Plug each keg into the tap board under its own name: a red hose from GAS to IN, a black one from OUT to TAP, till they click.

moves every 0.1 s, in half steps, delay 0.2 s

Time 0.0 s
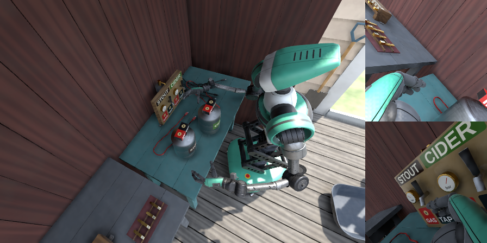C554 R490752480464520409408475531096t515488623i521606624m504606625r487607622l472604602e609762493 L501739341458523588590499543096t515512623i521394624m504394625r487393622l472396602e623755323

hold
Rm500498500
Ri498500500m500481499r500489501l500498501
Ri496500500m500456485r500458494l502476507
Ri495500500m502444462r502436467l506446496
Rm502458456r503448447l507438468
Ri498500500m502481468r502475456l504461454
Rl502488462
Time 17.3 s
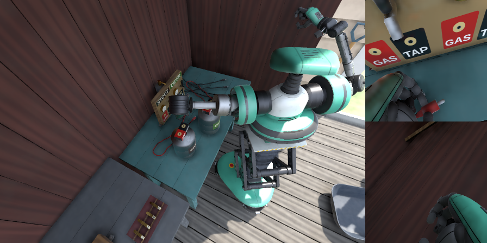C554 R649642515457557570470418549014t517526606i517568607m506543574r490540566l479539560e719700436 L475777460539590521592465481004t519467607i518441609m506455562r490457556l478458551e478660390

L480484467500444466500
L479484469503444466500i505524482
L478482473506444468500
L477482475508444470500
L477484478512444471500
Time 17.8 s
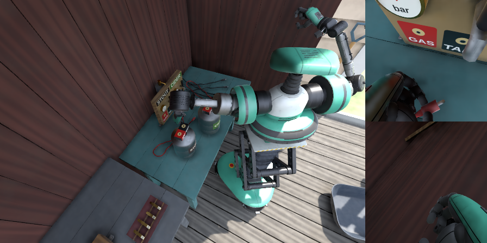C554 R649642515456557570470418549014t517526606i517568607m506543574r490540566l479539560e719700436 L470772453548576544576439523004t518466607i519441609m506455562r490457556l478458551e480653388

L474484481515444470500
L470486485519444472500
L468488491521446473500
L470496498518452476500
L475502505516462482500
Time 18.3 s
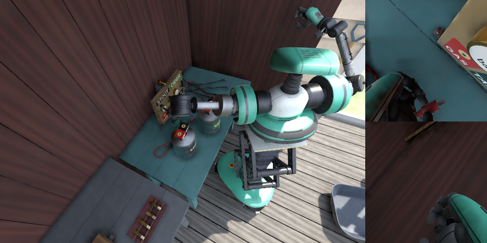C554 R649642515456557570470418549014t517526606i517568607m506543574r490540566l479539560e719700436 L463768450536557574542419542004t518466607i519441609m506455562r490457556l478458551e481654379

L486504504509478489500
hold
hold
hold
Lt501478484i505524481
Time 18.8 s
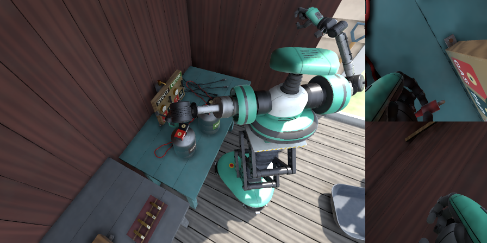C554 R649642515456557570470418549014t517526606i517568607m506543574r490540566l479539560e719700436 L459768451526548584527413542004t518466607i519441609m506455562r490457556l478458551e481657375

L496500502
L475500510508492497500
L454500516518484492500e497546476
L449500517519482490500e498554472
L459500515515486492500e498546480
L477500509508492497500
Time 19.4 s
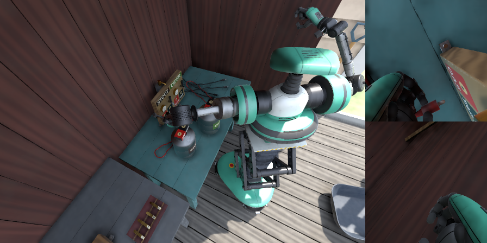C554 R649642515456557570470418549014t517526606i517568607m506543574r490540566l479539560e719700436 L451768454521540589520409536004t518466607i519441609m506455562r490457556l478458551e481664372

hold
hold
hold
L495500503500498500500
L489500507502496501500
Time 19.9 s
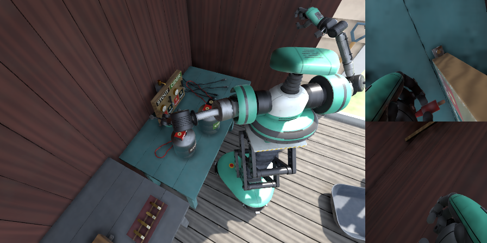C554 R649642515457557570470418549014t517526606i517568607m506543574r490540566l479539560e719700435 L448768455519536591517407533004t518466607i519441609m506455562r490457556l478458551e480668371

L488500508e499512502
L486500507e499512502
L485500508e499514502
L485498508e498508506
hold
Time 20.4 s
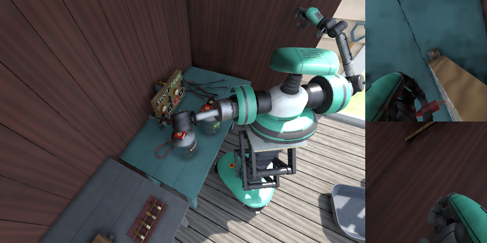C554 R649642515456557570470418549014t517526606i517568607m506543574r490540566l479539560e719700436 L445768457517535592517407533004t518466607i519441609m506455562r490457556l478458551e480670372

hold
hold
hold
L493498505t502477484i506525479
L488496508i506526479
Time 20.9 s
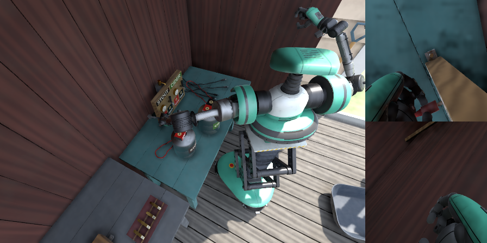C554 R649642515456557570470418549014t517526606i517568607m506543574r490540566l479539560e719700436 L444768457517535592517407533003t517466607i518441609m506455562r490457556l478458551e480670372

L482494511
L481494513i506526478
L481492513
L479490516
hold
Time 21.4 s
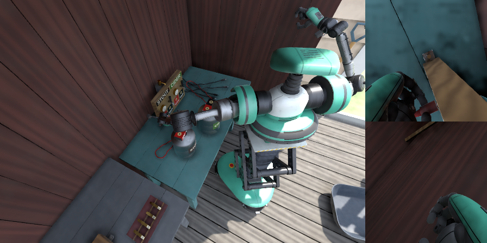C554 R649642515456557570470418548014t517526606i517568607m506543574r490540566l479539560e719700436 L443768458517536592517407533003t515465606i518441609m506455562r490457556l478458551e479671374

Lt506477484i506526480
hold
L489492509
hold
L492494506
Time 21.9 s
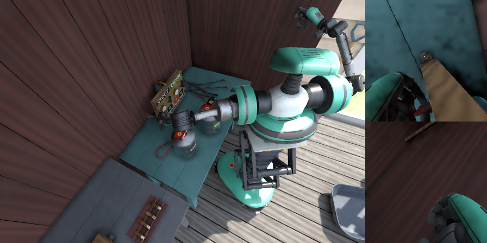C554 R649642515456557570470418548014t517526606i517568607m506543574r490540566l479539560e719700436 L442768459517536592516407533003t515465606i518440609m506455562r490457556l478458551e479671374

L497498503
L500500500
L503502497
hold
hold
hold
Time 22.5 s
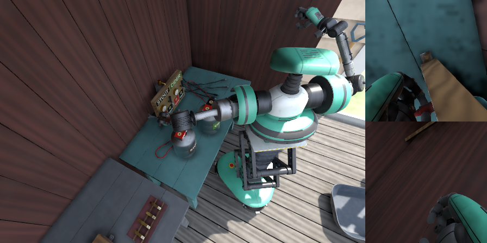C554 R649642515457557570470418549014t517526606i517568607m506543574r490540566l479539560e719700436 L442768459517535592517407533003t516466606i518441609m506455562r490457556l478458551e479671374

Lt502487493i503515492
Lt499500500i500501500
L501500498t500501500i500499500
Lt500502500i500498500
Lt500502499i500498499
Lt500503500i500497500
Lt500505500i499494499m500501504r500500503l501502502
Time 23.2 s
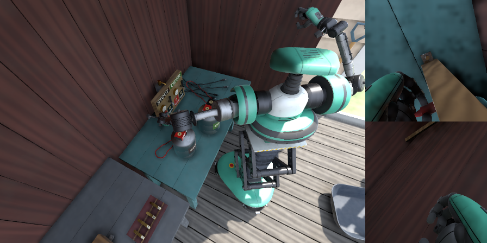C554 R649642515457557570470418549014t517526606i517568607m506543574r490540566l479539560e719700436 L442768458517535592517407533006t516468607i518439609m506455562r490457556l478458551e480671373

Lt501505500i500496499m500501506r500501504l501502503
Lt501501500i500498499r500502507l501502506
Lm500500506
L496494489i500501500m500500506r500500504l500500502
L490486468r500500502l500500502e508498472
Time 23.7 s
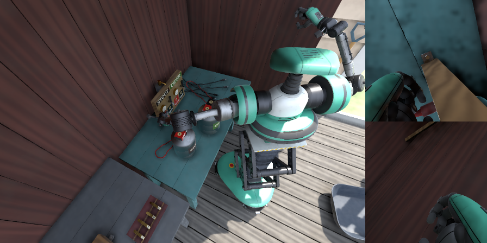C554 R649642515457557570470418549014t517526606i517568607m506543574r490540566l479539560e719700436 L442768459517535592517407533013t517473607i518434608m506456568r490459562l479461556e480671373

L482474435t500506500i499494500r500500502e518494445
L474460404m500500501e529494423
L480446404502506504500l501500502e539490415
L498432435504514511500r500500501
L518422482509524521500t500498499i500503499
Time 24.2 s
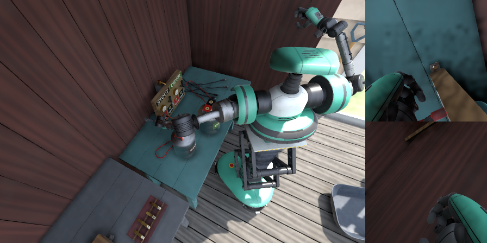C554 R649642515456557570470418549014t517526606i517568607m506543574r490540566l479539560e719700435 L438762444517536592517407533019t517477607i517429608m506456574r490459565l478461558e485669359

L534418516515534531500t500491498i501509497m500500498r500500499l500500498
L544418538519542540500t500497500i500502500m500500501r500501500l500500499
L546418545519544543500t500493498i501506498m500500499r500500499l500500499
L548418546519544543500t500503501i500498501m500500501r500500501l500500501
L549418547520544544500t500501500i500503500
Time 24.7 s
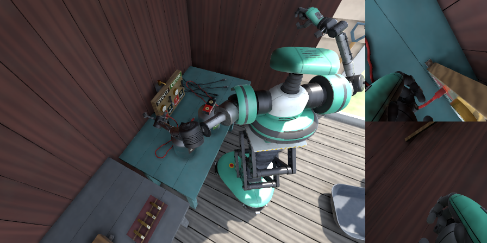C554 R649642515457557570470418549014t517526606i517568607m506543574r490540566l479539560e719700435 L446742443532532589547413515012t517472606i517434607m507456573r490460565l479461559e493665347

L552418550520542544500t500503501i499497501
L554418551519542545500
L554418551519540545500
L552416553521540547500
L554416554519538548500
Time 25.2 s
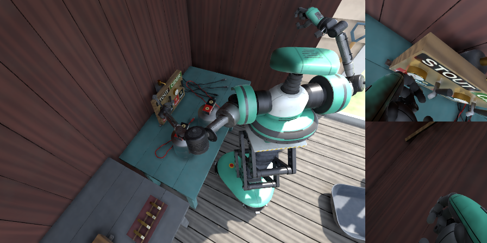C554 R649642515457557570470418549014t517526606i517568607m506543574r490540566l479539560e719700435 L459721455551536578576438479014t517473606i517433607m507456574r490460566l478461559e498667342

L557416554519536548500
L558416552521536549500
L558416552522536548500
L557416554522534548500
L557416554522532551500
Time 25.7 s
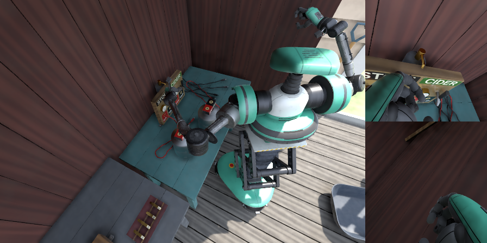C554 R649642515457557570470418549014t517526606i517568607m506543574r490540566l479539560e719700435 L473700468557547567581480445014t517473606i517432607m507456574r490460566l478461559e496671343

L559416554524530552500
L559416554525530551500
L561418552525528551500
L558418552525526551500e468512546
L559418551527526552500
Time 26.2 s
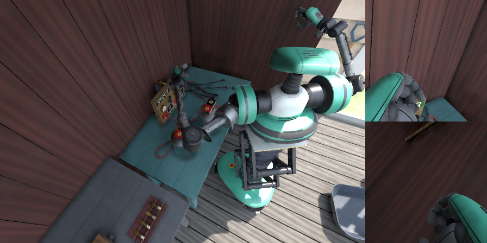C554 R649642515457557570470418549014t517526606i517568607m506543574r490540566l479539560e719700435 L488680482551559562561526425014t517473606i517432607m507456574r490460566l478461559e489673352

L559418551530526552500
L559420551530524552500
L558422549531520550500
L559424548532520551500
L556426545532520551500
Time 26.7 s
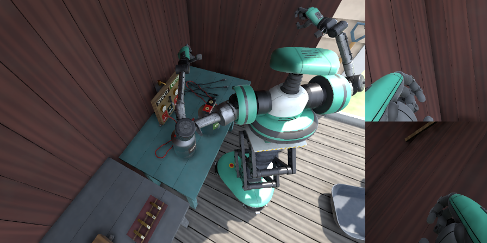C554 R649642515457557570470418549014t517526606i517568607m506543574r490540566l479539560e719700436 L502659495536564567522564427014t517473606i517432607m507456574r490460566l478461559e481673367

L551434541530516544500
L543444536524510531500
L529462525516506519500
L512482510
hold
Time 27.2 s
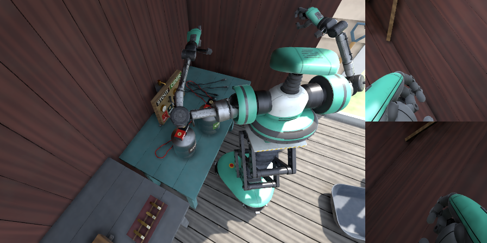C554 R649642515457557570470418549014t517526606i517568607m506543574r490540566l479539560e719700436 L515643506523558578486582444014t517473606i517432607m507456574r490460566l478461559e477672383

hold
L500500500
hold
hold
hold
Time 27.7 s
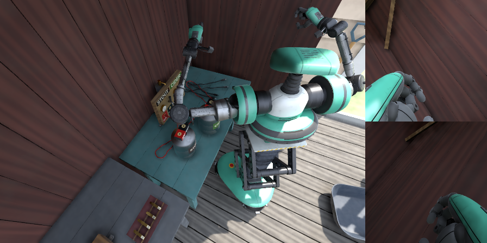C554 R649642515457557570470418549014t517526606i517568607m506543574r490540566l479539560e719700436 L515641507523557579484582446014t517473606i517432607m507456574r490460566l478461559e477672384

hold
B500500503
B500500509
B500500516
B500500522
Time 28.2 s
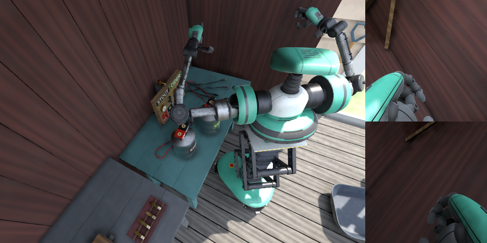C554 R648642515456557569470418548014t517526606i517568607m506543574r490540566l479539560e719700437 L514641506522557579484582445014t517473606i517432607m507456574r490460566l478461559e477672383

B499500528
B499500535
B499501541
B500501547
B499500553
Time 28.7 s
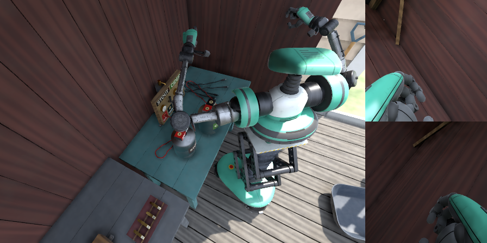C554 R634642519449557564465418545014t517526606i517568607m506543574r490540566l479539560e713700448 L502641495513557581490582444014t517473606i517432607m507456574r490460566l478461559e479672369

B499500558
B499500563
B499501568
B499500573
B499500576
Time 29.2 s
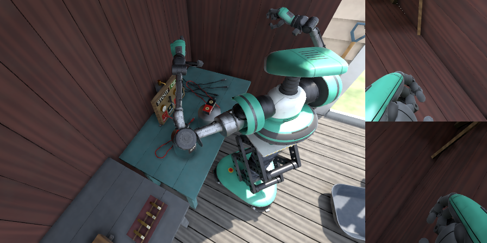C554 R606642521436557552456418536014t517526606i517568607m506543574r490540566l479539560e698700469 L482641471496557582502582443014t517473606i517432607m507456574r490460566l478461559e485672342

B499500579
B499501582
B499501586
B499500588
B498500589
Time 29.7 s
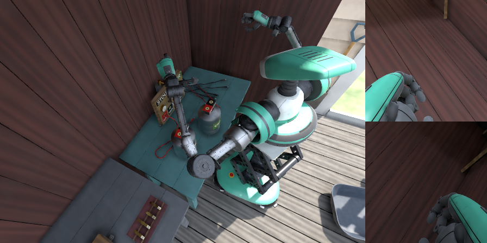C554 R568642515424557532448418523014t517526606i517568607m506543574r490540566l479539560e671700491 L463641432473557578518582446014t517473606i517432607m507456574r490460566l478461559e503672310

B498501590
B498501591
B499500592
B499500591
B499501591
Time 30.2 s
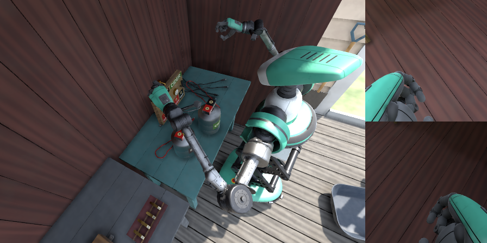C554 R530642496418557507443418505014t517526606i517568607m506543574r490540566l479539560e635700505 L457641384450557565534582455014t517473606i517432607m507456574r490460566l478461559e533672280

B499501589
B499500587
B498500585
B498501583
B499501579
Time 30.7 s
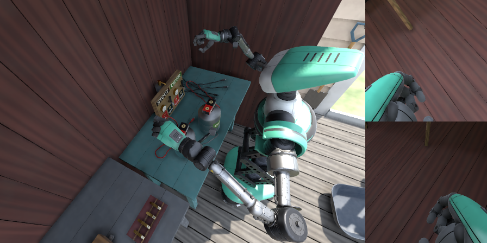C554 R500642467420557481444418487014t517526606i517568607m506543574r490540566l479539560e597700508 L465642337432557547547582467014t517473606i517432607m507456574r490460566l478461559e569672262

B499500575
B499500572
B499500568
B499501562
B499500557
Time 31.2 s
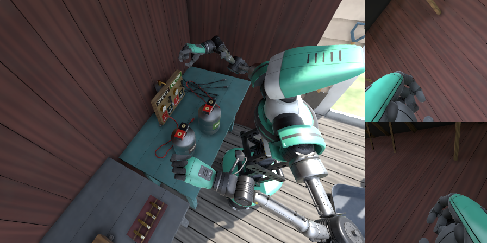C554 R483642435428557461450418473014t517526606i517568607m506543574r490540566l479539560e566700501 L483641302422557527553582481014t517473606i517432607m507456574r490460566l478461559e603672256

B499500552
B499500547
B499501540
B500500534
B500500528
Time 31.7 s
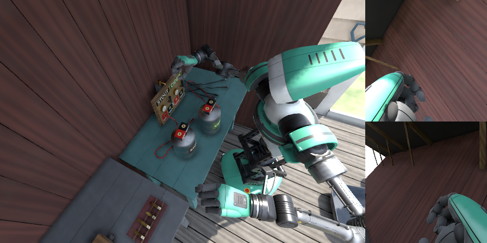C554 R476642412436557449455418464014t517526606i517568607m506543574r490540566l479539560e547700491 L500641281419557513556582491014t517473606i517432607m507456574r490460566l478461559e627672258

B500500522
B500501515
B500500508
hold
hold
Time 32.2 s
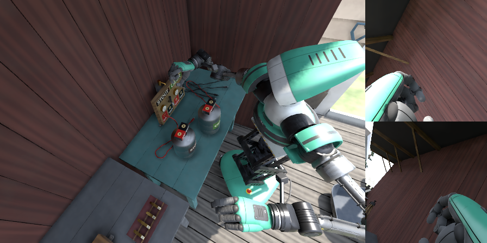C554 R475642403440557444458418461014t517526606i517568607m506543574r490540566l479539560e539700487 L508641273418557507557582495014t517473606i517432607m507456574r490460566l478461559e636672259

hold
R497488510510502495500
R492482519522506487500
R487488531538508477500
R486510538552508470500
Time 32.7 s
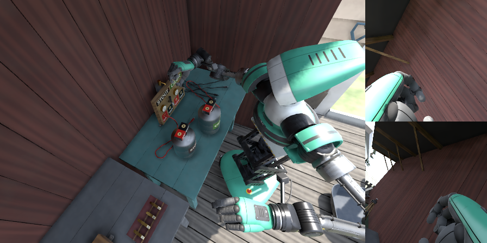C554 R474641405441563449454422457014t517526606i517568607m506543574r490540566l479539560e538695488 L508641273418557507557582494014t517473606i517432607m507456574r490460566l478461559e636672259

R489528543557504467500
R491546545558496466500
R492562546557488464500
R494576544554480465500
R496588544551474465500
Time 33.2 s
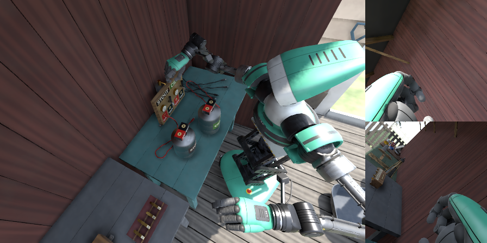C554 R472650417463592487439466429014t517526606i517568607m506543574r490540566l479539560e531680485 L508641273418557507557582495014t517473606i517432607m507456574r490460566l478461559e636672259

R498600546547468464500
R501612545543462463500
R505620544537458463500e508512507
R508628543531454464500e512512513
R510632543524452465500e514522512
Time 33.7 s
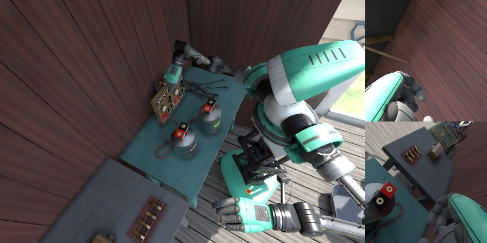C554 R473677430491598520461515409014t517526606i517568607m506543574r490540566l479539560e530681484 L508641273418557507557582495014t517473606i517432607m507456574r490460566l478461559e636672259

R513636540516450466500e510532506
R513634537510450469500e512526508
R514636536506452471500e513522509
R517636536503452471500e509526502
R520636533498452472500e502532494
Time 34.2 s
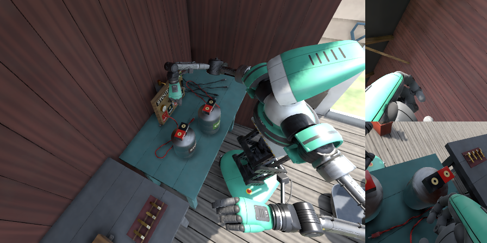C554 R476711440507594534509533406014t517526606i517568607m506543574r490540566l479539560e534687486 L508642273418557507557582495014t517473606i517432607m507456574r490460566l478461559e636672259

R519638530494454474500
R521636528491456477500
R522636527488456477500
R522636527485454477500
R522634524481454479500
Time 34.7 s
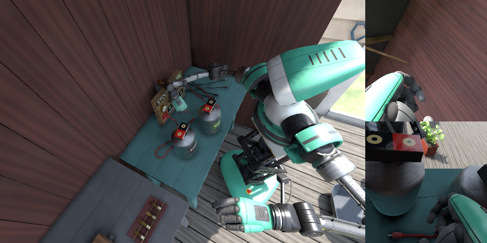C554 R482746448515593533552521417014t517526606i517568607m506543574r490540566l479539560e534697483 L508641273418557507557582494014t517473606i517432607m507456574r490460566l478461559e636672259

R518614518480460480500
R515586513483468486500
R508546507491482492500
R503516503497492497500
hold
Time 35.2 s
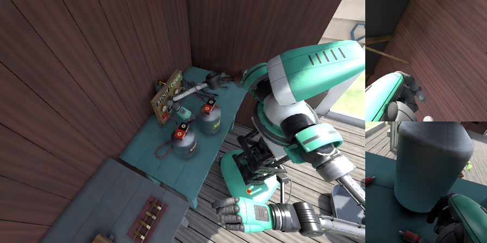C554 R486771452521594525576500435014t517526606i517568607m506543574r490540566l479539560e531706474 L508641273418557507557582494014t517473606i517432607m507456574r490460566l478461559e636672259

R500498500
hold
hold
R508520507500504500500
R514542512499508502500
R512552510
